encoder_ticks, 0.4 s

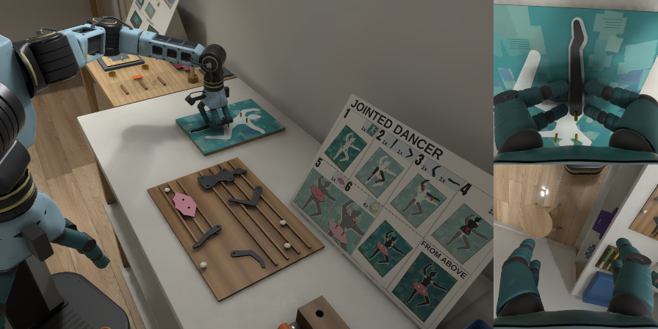R joints 122 10 -112 52 -56 98 128, 562 -91 300, 0 0 -100, 0 100 0, 112, tips 19 -66 131, 19 66 131, -19 66 131, -19 -66 131. L joints 107 128 -113 98 -101 82 132, 190 631 9, 0 0 -100, -94 35 0, 19, tips 19 18 109, 19 -17 109, -19 -18 109, -19 19 109. Torso joints 643. Base. Camera 918 -184 711, -47 63 -62, 80 61 2
3431,2161,771,2635,1409,3159,3502,112,19,-66,131,19,66,131,-19,66,131,-19,-66,131,3265,3500,762,3158,896,2982,3554,19,19,18,109,19,-17,109,-19,-18,109,-19,19,109,643,0,0,2048

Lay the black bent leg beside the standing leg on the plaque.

3431,2161,771,2635,1409,3159,3502,112,19,-66,131,19,66,131,-19,66,131,-19,-66,131,3251,3500,813,3177,908,3023,3547,25,19,21,109,19,-20,109,-19,-21,109,-19,21,109,643,0,0,2048
